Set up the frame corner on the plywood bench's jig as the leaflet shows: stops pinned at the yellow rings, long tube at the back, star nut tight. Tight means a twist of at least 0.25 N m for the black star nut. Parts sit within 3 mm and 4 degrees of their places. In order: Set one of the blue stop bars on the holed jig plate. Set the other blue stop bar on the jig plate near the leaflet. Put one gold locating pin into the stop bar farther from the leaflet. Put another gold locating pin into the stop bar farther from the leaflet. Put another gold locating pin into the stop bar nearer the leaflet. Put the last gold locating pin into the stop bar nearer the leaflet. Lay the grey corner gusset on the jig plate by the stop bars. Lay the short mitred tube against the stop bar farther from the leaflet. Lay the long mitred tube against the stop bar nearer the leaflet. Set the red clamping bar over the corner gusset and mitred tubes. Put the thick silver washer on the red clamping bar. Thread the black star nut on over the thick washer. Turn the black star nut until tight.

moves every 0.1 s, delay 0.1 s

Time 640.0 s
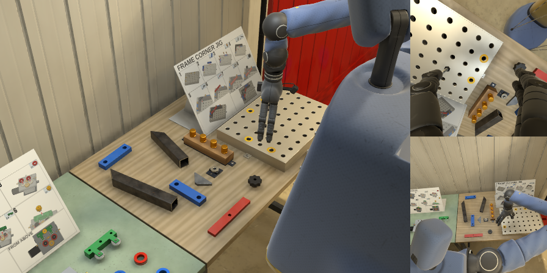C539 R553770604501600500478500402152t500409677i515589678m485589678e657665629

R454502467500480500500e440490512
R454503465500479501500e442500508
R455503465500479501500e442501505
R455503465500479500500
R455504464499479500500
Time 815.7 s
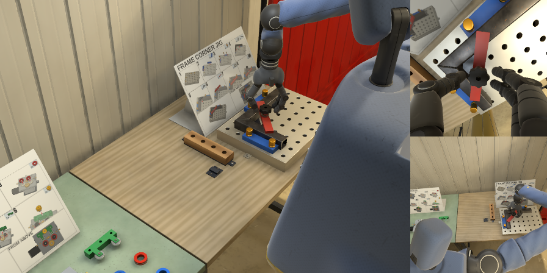C539 R556777636501600499595499532054t500461677i515537678m485537678e656653629

R500498499500453500500e499498500
R500498499500455500500
R500498499500458500500
R500498498500469500500
R500498498500486500500
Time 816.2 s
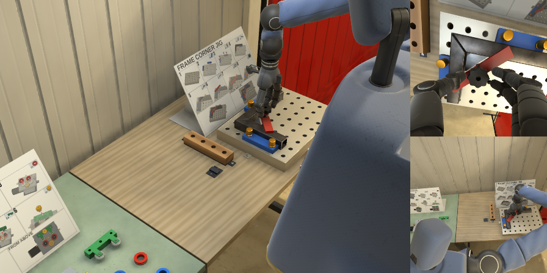C539 R557777636501600500541500591054t500461677i515537678m485537678e656652629

R500498498500497500500
hold
hold
Rt500509500i500492500m500492500
R500499499500501500500t500512500i500488500m500488500
Rt500512500i500488500m500488500
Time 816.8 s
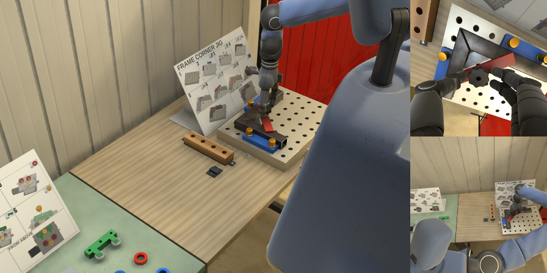C539 R557777636501600499535500593042t500467677i515532678m485531678e656652629

R500498499500504500500t500501499i500501500m500501500e499498500
R500499499501517500500t500505498i500500499m500501499e500499500
R500499499501532500500t500511496i500495498m500496498
R500498499500542500500t500515495i500492497m500492497
R501498499500546500500e501503500
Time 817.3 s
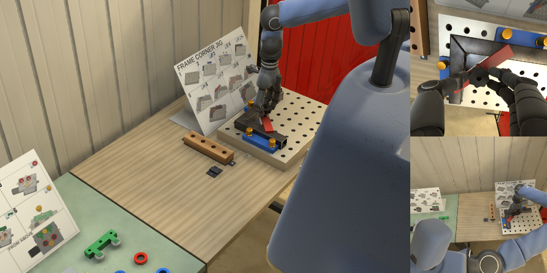C539 R556777635501600500570500572037t500469676i515529677m485528677e656652629

R501498500500548500500t500516496i500490498m500491498
R501498499500548500500i500490498
R501498499501548500500e504504499
R501498499501549500500
R501498499500549500500t500515495
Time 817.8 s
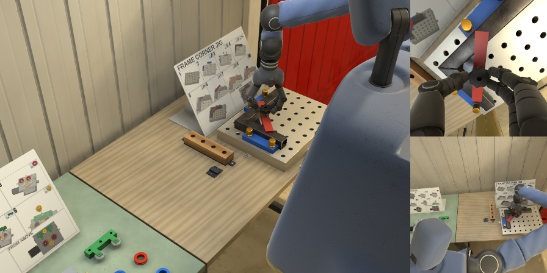C539 R556777636501600500600499500036t500469677i515529678m485528677e656653629

R501498499500548500500e501503500
R501498499500548500500
R501498499500548500500e500501500
R501498498500548500500
R501498498500548500500
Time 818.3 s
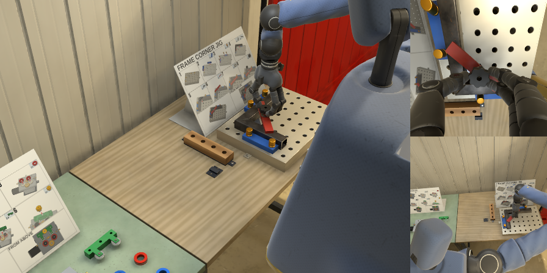C539 R556777636501600500555499417036t500469676i515529678m485528677e657655629

R501498498500548500500
R501498498500547500500e502501500
R501498498500547500500
R500498498501548500500
R500498497501548500500
